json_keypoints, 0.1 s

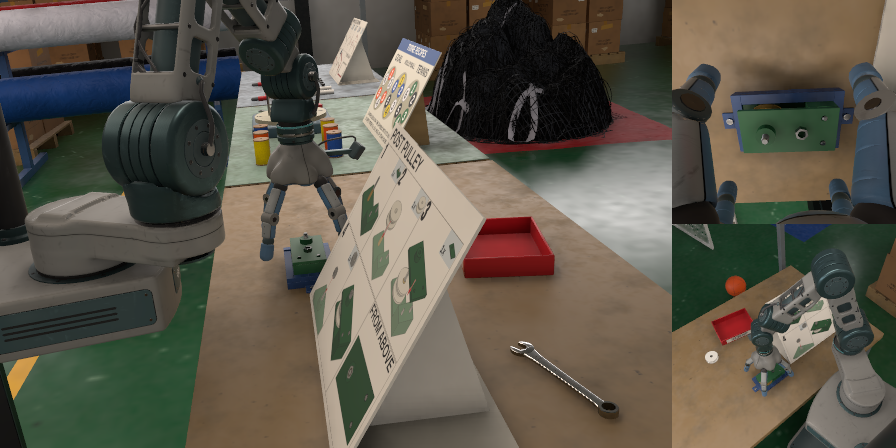R 393 112 67, 0 0 -100, -84 -54 0, 160, tips 0 -92 158, 94 0 158, 0 91 158, -94 0 157. Base. Camera 176 -928 471, 24 91 -35, 96 -28 -8
{"arm": {"points": [393.1, 112.7, 187.1, 469.2, 161.1, 67.0, 317.3, 63.7, 67.1], "thumb": [0.0, -92.1, 157.9], "index": [93.9, 0.0, 157.7], "middle": [0.0, 91.0, 158.4], "ring": [-93.9, 0.0, 157.2]}, "base": [0.0, 0.0, 0.000]}

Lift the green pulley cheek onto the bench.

{"arm": {"points": [393.2, 112.8, 187.1, 467.6, 158.3, 67.0, 318.9, 66.6, 67.1], "thumb": [0.0, -81.1, 157.9], "index": [81.9, 0.0, 157.7], "middle": [0.0, 81.0, 157.4], "ring": [-81.9, 0.0, 157.2]}}
